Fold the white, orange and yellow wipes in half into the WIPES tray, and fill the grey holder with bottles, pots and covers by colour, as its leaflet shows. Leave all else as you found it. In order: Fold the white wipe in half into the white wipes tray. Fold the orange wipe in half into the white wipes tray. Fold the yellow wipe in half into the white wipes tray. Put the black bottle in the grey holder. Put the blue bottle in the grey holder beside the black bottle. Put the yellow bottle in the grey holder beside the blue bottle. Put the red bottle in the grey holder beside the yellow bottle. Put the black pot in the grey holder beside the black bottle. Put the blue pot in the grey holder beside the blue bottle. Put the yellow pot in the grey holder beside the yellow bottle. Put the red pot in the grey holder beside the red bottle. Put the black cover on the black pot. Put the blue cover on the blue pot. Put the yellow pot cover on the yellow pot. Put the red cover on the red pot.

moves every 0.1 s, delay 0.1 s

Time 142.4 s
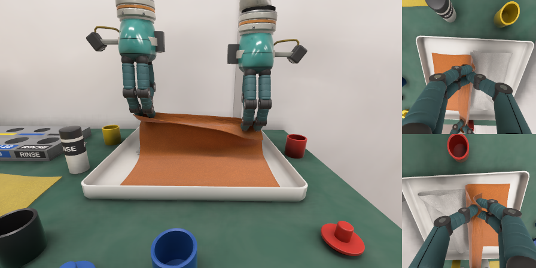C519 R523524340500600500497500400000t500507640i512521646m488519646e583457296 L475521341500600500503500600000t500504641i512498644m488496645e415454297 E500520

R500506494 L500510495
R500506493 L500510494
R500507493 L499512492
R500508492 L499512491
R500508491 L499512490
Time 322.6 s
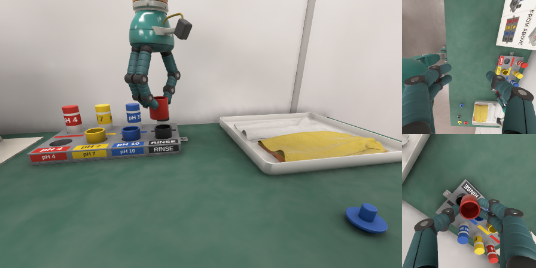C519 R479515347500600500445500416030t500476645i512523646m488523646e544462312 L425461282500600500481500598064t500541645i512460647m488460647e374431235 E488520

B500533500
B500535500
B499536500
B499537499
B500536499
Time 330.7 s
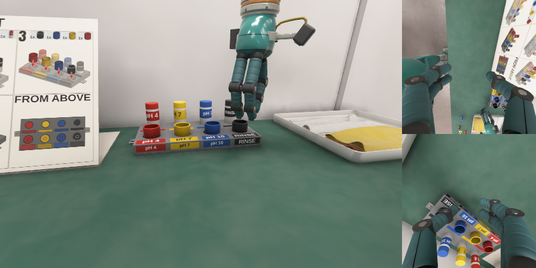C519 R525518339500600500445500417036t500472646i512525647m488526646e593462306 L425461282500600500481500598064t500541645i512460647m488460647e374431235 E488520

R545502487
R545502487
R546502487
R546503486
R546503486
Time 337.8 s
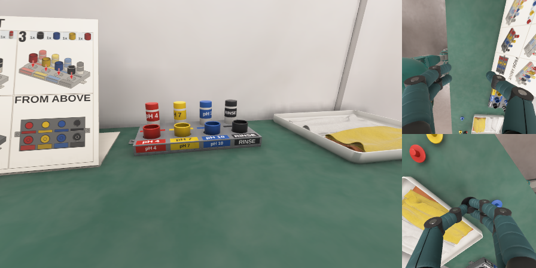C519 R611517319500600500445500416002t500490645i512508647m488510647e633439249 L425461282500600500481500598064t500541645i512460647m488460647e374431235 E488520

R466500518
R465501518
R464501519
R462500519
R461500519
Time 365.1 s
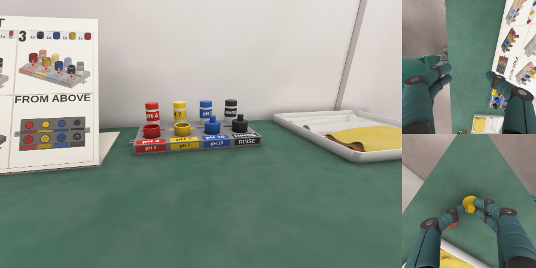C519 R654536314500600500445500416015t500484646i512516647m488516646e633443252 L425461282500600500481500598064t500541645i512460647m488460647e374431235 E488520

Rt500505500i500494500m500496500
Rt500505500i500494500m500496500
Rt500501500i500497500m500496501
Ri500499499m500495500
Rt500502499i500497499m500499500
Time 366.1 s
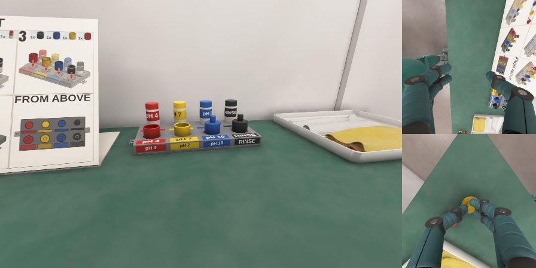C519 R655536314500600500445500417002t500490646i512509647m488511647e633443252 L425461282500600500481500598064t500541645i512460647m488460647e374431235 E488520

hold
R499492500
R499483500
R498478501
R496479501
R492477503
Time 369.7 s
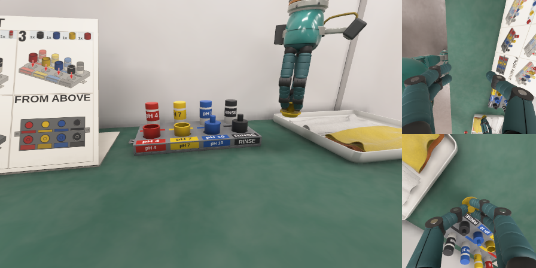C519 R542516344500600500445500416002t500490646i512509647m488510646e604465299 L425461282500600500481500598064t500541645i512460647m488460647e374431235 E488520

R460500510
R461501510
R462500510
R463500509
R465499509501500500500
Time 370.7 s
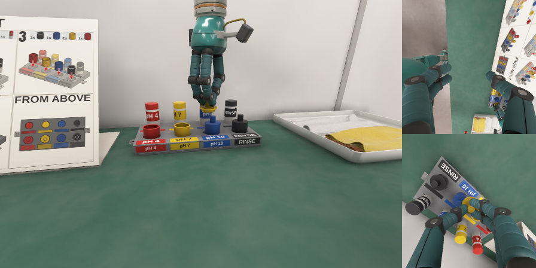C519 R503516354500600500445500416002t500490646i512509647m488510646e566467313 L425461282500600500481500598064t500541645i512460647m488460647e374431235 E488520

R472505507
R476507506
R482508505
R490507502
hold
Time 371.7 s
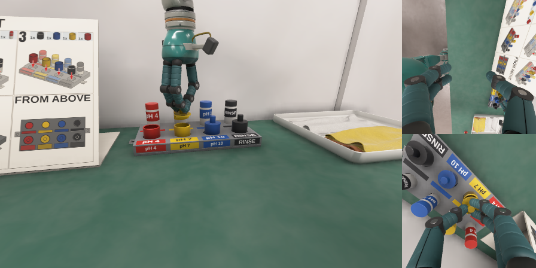C519 R490521358500600500445500416002t500490646i512509647m488510646e550468313 L425461282500600500481500598064t500541645i512460647m488460647e374431235 E488520

R499504500
hold
hold
hold
R500501501499500499500
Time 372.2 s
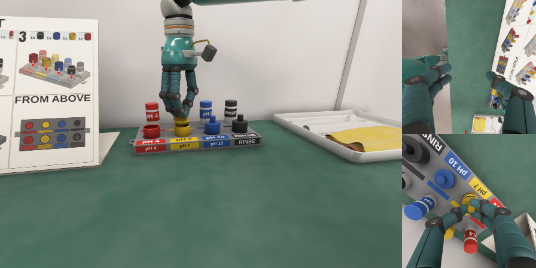C519 R490523358500600500445500416002t500490646i512509647m488510646e549470313 L425461282500600500481500598064t500541645i512460647m488460647e374431235 E488520

R500502501498500499500
hold
R500501500499500499500
R500501500499500499500
R500502500
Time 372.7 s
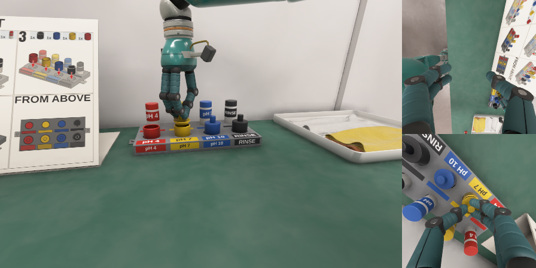C519 R490524358501600498445499416002t500490646i512509647m488510646e547470312 L425461282500600500481500598064t500541645i512460647m488460647e374431235 E488520

R500503500499500500500
R500503500
R500503500
R500503500
R500503500
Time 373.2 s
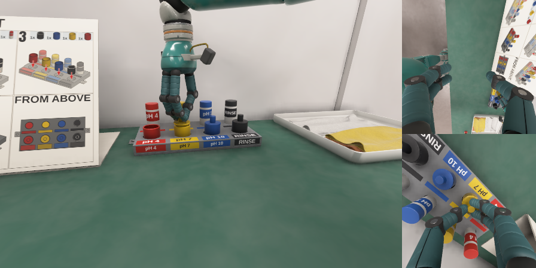C519 R490525358501600497445498416002t500490646i512509647m488510646e546470312 L425461282500600500481500598064t500541645i512460647m488460647e374431235 E488520

R500503500
R500503500
R500503500
R500502500
hold
R500502500t500507497
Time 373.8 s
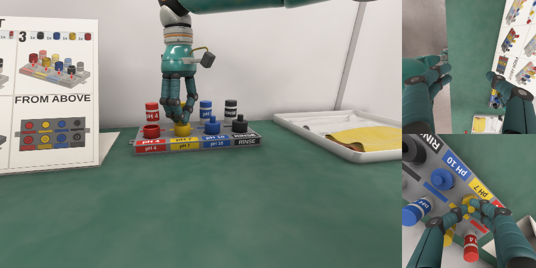C519 R490527358501600497445498417002t500491645i512508647m488510646e546471312 L425461282500600500481500598064t500541645i512460647m488460647e374431235 E488520

Rt500508497i500494498m500494498
Rt500509496
Rt500506497i500495498m500495498
R500500500t500502499i500498499m500498499
R500499500t500499500i500501500m500501500
Rt500498500i500503500m500502500
R500499500t500497500i500504500m500503500
Rt500496500i500505500m500504500
Rt500490500i500512500m500512500
Ri500509500m500509500
R500499500m500504501
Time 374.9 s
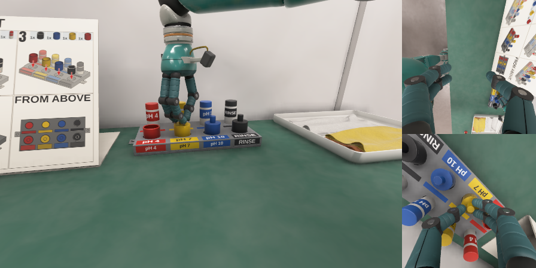C519 R490526358501600497445498417015t500484646i512515647m488517646e546471312 L425461282500600500481500598064t500541645i512460647m488460647e374431235 E488520

R500494500
R500488500m500499500
R500486500
R500487500
R500492500
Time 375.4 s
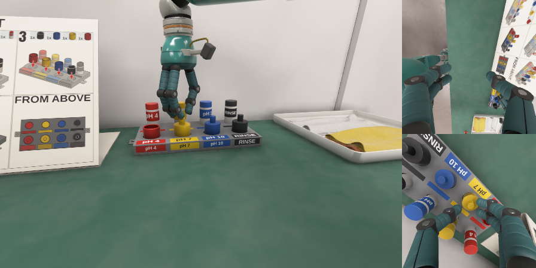C519 R490522358502600497445498417026t500478646i512521647m488521647e546469312 L425461282500600500481500598064t500541645i512460647m488460647e374431235 E488520

hold
R500500500
hold
R501499500t500496500i500504500m500504500
R509497498
R518495497
R524493497m500502500
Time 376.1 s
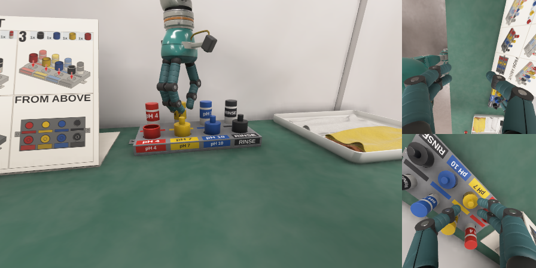C519 R491520357502600497445498417031t500475646i512524647m488523646e548467313 L425461282500600500481500598064t500541645i512460647m488460647e374431235 E488520

R526493496
R528496495
R530499495
R533500495
R535500495
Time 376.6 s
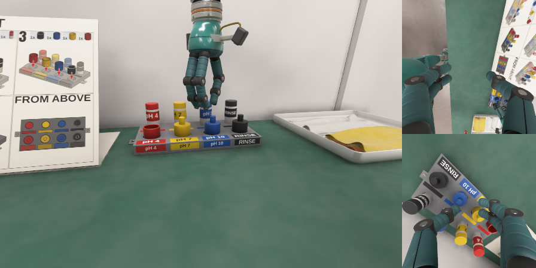C519 R505517355501600497445498416034t500474646i512525647m488525647e564467313 L425461282500600500481500598064t500541645i512460647m488460647e374431235 E488520

R537500494
R538501494
R540501494500500500500
R542501494
R543501493
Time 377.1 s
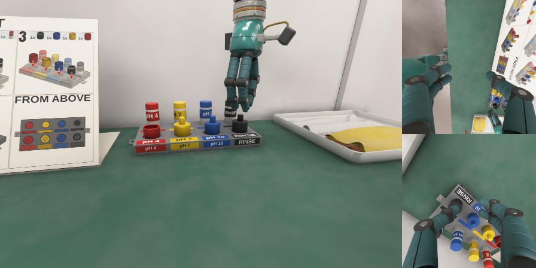C519 R525517352501600497445499416034t500474646i512525647m488525647e584467309 L425461282500600500481500598064t500541645i512460647m488460647e374431235 E488520

R544502493
R545502493
R546502492500500500500
R547502492
R547502493500500501500
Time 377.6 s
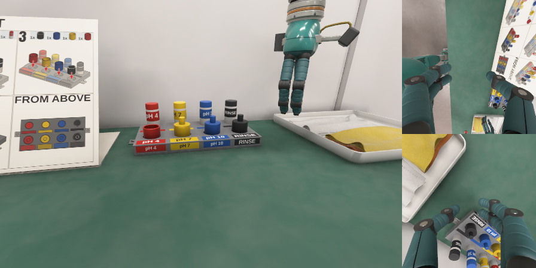C519 R549518348501600498445499416034t500474646i512525647m488525647e604466299 L425461282500600500481500598064t500541645i512460647m488460647e374431235 E488520

R548502493
R548503492501500500500
R548503492
R548503492
R548503492
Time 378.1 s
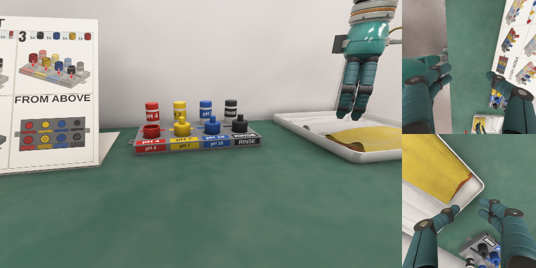C519 R575519343501600499445500416034t500474646i512525647m488525647e620461285 L425461282500600500481500598064t500541645i512460647m488460647e374431235 E488520

R548503492500500501500
R548503493
R547503493
R545503492
R545503493
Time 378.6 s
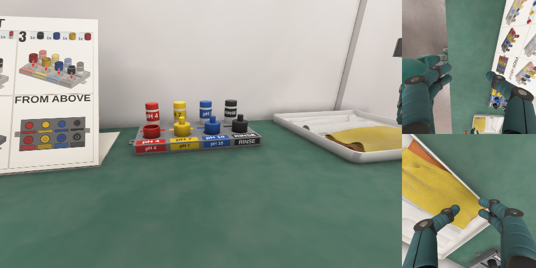C519 R601521339500600499445499416034t500474646i512525647m488525647e629455271 L425461282500600500481500598064t500541645i512460647m488460647e374431235 E488520

R544504493
R542504493
R541504493
R539504493
R537505494
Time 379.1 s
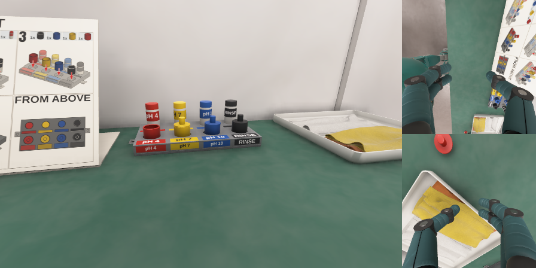C519 R624523335500600499445499416034t500474646i512525647m488525647e631450263 L425461282500600500481500598064t500541645i512460647m488460647e374431235 E488520

R536506494
R534506494
R532506495
R529506496
R527506495
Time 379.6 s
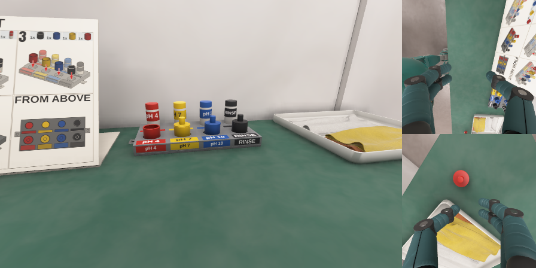C519 R643526332500600500445500416034t500474646i512525647m488525647e632449261 L425461282500600500481500598064t500541645i512460647m488460647e374431235 E488520

R524505496
R521505497
R512503498
R504501499
hold
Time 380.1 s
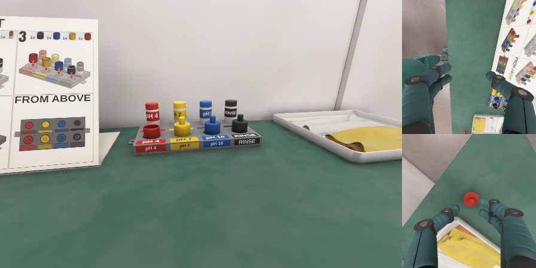C519 R654529330500600500445500416034t500474646i512525647m488525647e632451261 L425461282500600500481500598064t500541645i512460647m488460647e374431235 E488520

hold
R500503500
R500506499
R499508499
R499507499t500504500i500496500m500496500
R500507500t500503499i500497499m500498500
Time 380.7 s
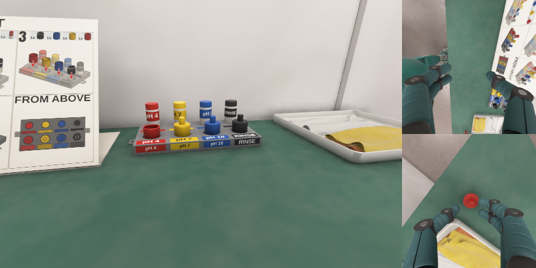C519 R654531330500600500445500416034t500474646i512525647m488525647e632452261 L425461282500600500481500598064t500541645i512460647m488460647e374431235 E488520

R500507500t500503500i500497500m500497500
R500507500t500503499i500497499
R500507500t500505499i500495499m500496499
R500507500t500500501i500499500m500499500
R500506500t500498501
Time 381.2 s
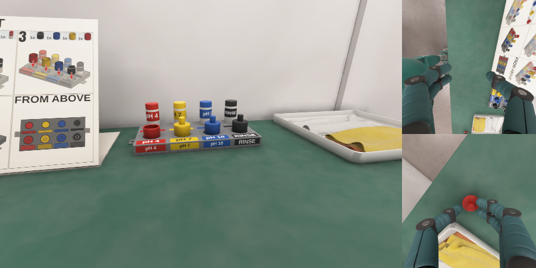C519 R654535330500600500445500416024t500479645i512520646m488521646e633453262 L425461282500600500481500598064t500541645i512460647m488460647e374431235 E488520

R500504500
Rt500499500
Ri500501500
hold
Rt500505500i500496500m500496500
hold
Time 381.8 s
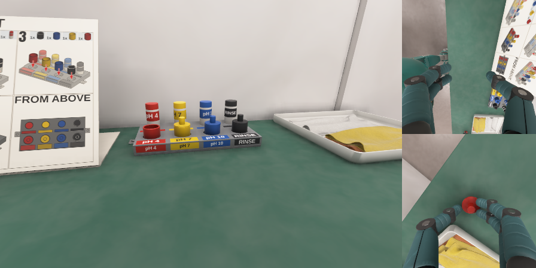C519 R654536330500600500445500417026t500478646i512521646m488521646e633454262 L425461282500600500481500598064t500541645i512460647m488460647e374431235 E488520

Rt500505500i500495500m500495500
Rt500505500i500495500m500495500
Rt500505500i500495500m500495500
Rt500505500i500495500m500495500
Rt500505500i500495500m500495500
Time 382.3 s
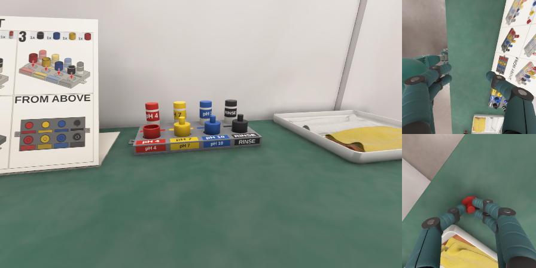C519 R654536330500600500445500416010t500486646i512513647m488513646e633454262 L425461282500600500481500598064t500541645i512460647m488460647e374431235 E488520

Rt500505500i500495500m500495500
Rt500501500i500499500m500499500
Rt500504498i500497499m500498499
Rt500507496i500495497m500495497
Rt500509496i500493497m500493497
hold
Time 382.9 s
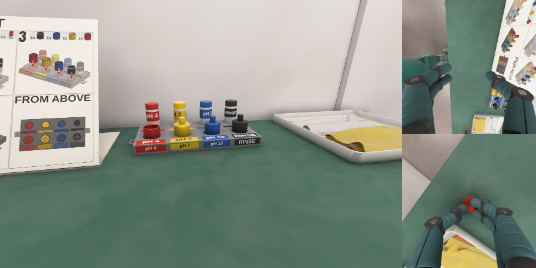C519 R654536330500600500445500417004t500490645i512510647m488511646e633454262 L425461282500600500481500598064t500541645i512460647m488460647e374431235 E488520

Rt500506498i500494498m500495499
Rt500505498i500495498m500497499
hold
hold
R500492500
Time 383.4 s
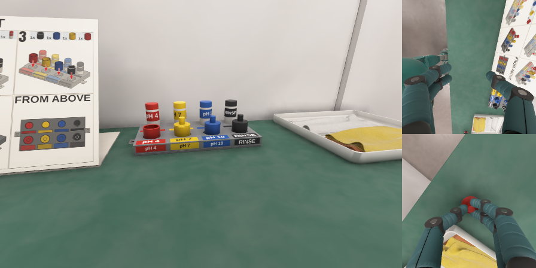C519 R654536330500600500445500417003t500490645i512510646m488510646e633454262 L425461282500600500481500598064t500541645i512460647m488460647e374431235 E488520

R499483500
R498478500
R496479500
R492478501
R488475502
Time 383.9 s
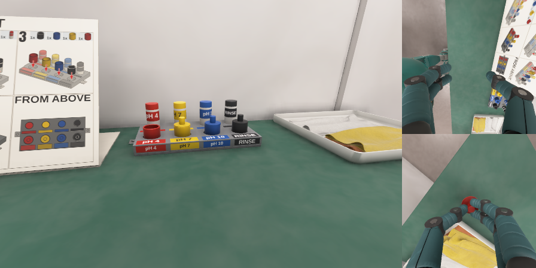C519 R653528330500600500445500417003t500490645i512510646m488510646e633451261 L425461282500600500481500598064t500541645i512460647m488460647e374431235 E488520

R483475503
R479478503
R477484503
R475491503
R475496504
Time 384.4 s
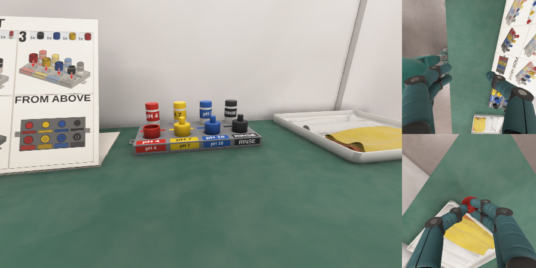C519 R644517331500600500445500416003t500490645i512510646m488510646e632446258 L425461282500600500481500598064t500541645i512460647m488460647e374431235 E488520

R474499504
R472500504
R470500504
R468500504
R467501504
